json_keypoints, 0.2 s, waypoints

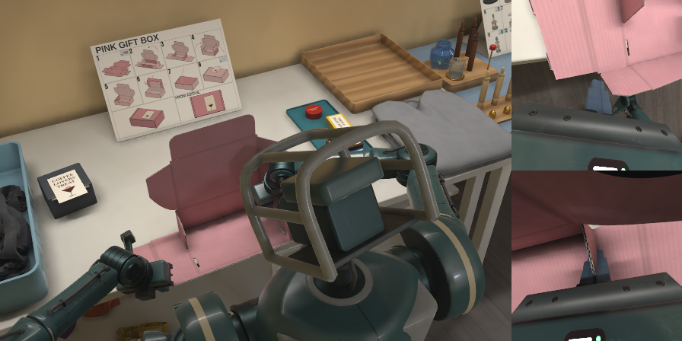R 547 -104 797, 35 1 -94, 3 -100 0, 2. L 402 225 814, 32 -38 -87, -39 -89 25, 0. Base. Camera -465 311 1823, 73 -27 -63, -38 -92 -4
{"right": {"points": [505.0, -105.4, 909.8, 546.5, -92.9, 797.4, 547.1, -115.2, 797.3]}, "left": {"points": [362.8, 270.9, 918.0, 397.7, 216.4, 816.5, 405.4, 234.2, 811.6]}, "base": [0.0, 0.0, 0.000]}

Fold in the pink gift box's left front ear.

{"right": {"points": [506.2, -105.9, 891.5, 546.0, -93.5, 778.6, 546.9, -113.5, 778.4]}, "left": {"points": [342.7, 262.9, 901.4, 373.3, 211.1, 797.0, 383.6, 228.3, 793.5]}, "base": [-0.1, 0.0, 0.000]}
